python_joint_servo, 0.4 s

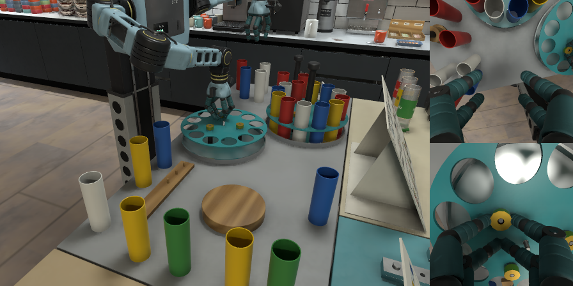R joints 77 19 -103 107 -107 77 -92, 355 -4 87, 0 0 -100, 100 5 0, 19, tips 19 -18 130, 19 17 130, -19 5 127, -19 -5 126. L joints 120 77 -100 130 -72 101 -38, 348 272 330, 0 0 -100, -5 -100 0, 50, tips 19 33 131, 19 -33 131, -19 -33 131, -19 33 131. Torso joints 758. Base. Camera 969 -907 593, -50 71 -50, 82 58 0
right.servo_j([1.349, 0.340, -1.793, 1.871, -1.865, 1.352, -1.601])
right.gripper.move(0.019)
right.move_thumb(0.019, -0.018, 0.130)
right.move_index(0.019, 0.017, 0.130)
right.move_middle(-0.019, 0.005, 0.127)
right.move_ring(-0.019, -0.005, 0.126)
left.servo_j([2.098, 1.339, -1.739, 2.269, -1.257, 1.758, -0.669])
left.gripper.move(0.050)
left.move_thumb(0.019, 0.033, 0.131)
left.move_index(0.019, -0.033, 0.131)
left.move_middle(-0.019, -0.033, 0.131)
left.move_ring(-0.019, 0.033, 0.131)
torso.move(0.758)
base.move(0.000, 0.000, 0.000)

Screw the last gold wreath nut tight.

right.servo_j([1.246, 0.330, -1.710, 1.900, -1.946, 1.441, -0.537])
right.gripper.move(0.004)
right.move_thumb(0.019, 0.002, 0.122)
right.move_index(0.019, -0.012, 0.116)
right.move_middle(-0.019, -0.012, 0.117)
right.move_ring(-0.019, 0.011, 0.117)
left.servo_j([2.097, 1.340, -1.740, 2.269, -1.258, 1.758, -0.670])
